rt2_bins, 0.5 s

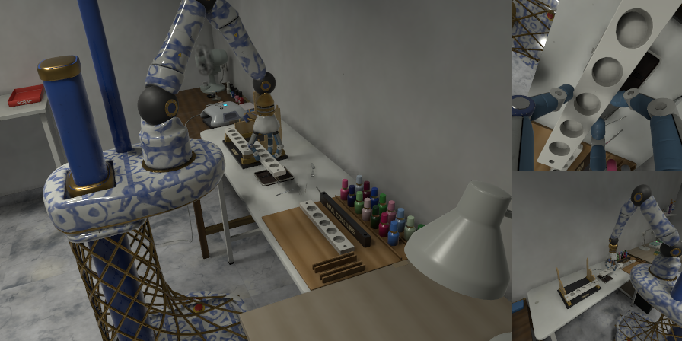R 402 99 116, -3 0 -100, 100 0 -3, 43, tips 0 -38 147, 21 14 145, -21 15 144. Base. Camera -36 -1220 778, 25 85 -46, 94 -32 -9

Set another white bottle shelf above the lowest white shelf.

0 120 222 142 127 129 128 206 128 128 128 128 128 128 128 128 128 128 128 128
